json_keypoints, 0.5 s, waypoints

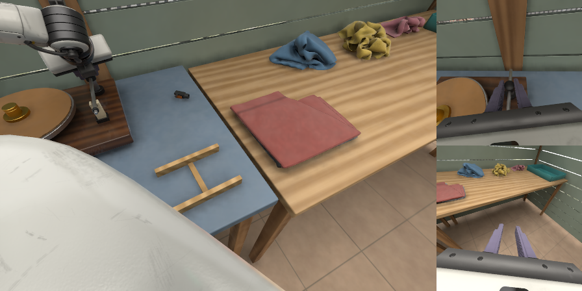R 514 -512 171, 75 31 -58, 38 -92 0, 34. L 354 661 112, 25 71 -66, 95 -32 1, 27. Base. Head 35 50. Camera 133 44 422, 53 37 -77, 57 -82 0
{"right": {"points": [424.3, -549.2, 240.7, 504.1, -486.9, 170.9, 524.6, -536.3, 170.7]}, "left": {"points": [323.9, 575.5, 190.9, 375.7, 653.4, 112.2, 331.5, 668.4, 111.8]}, "base": [0.0, 0.0, 0.000], "head": [0.612, 0.873]}

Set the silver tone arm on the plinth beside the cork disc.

{"right": {"points": [424.5, -549.0, 241.0, 504.2, -486.7, 171.1, 524.7, -536.2, 171.0]}, "left": {"points": [323.7, 575.7, 189.7, 382.7, 650.8, 110.8, 324.3, 670.8, 110.4]}, "base": [-0.2, 0.0, 0.000], "head": [0.610, 0.873]}
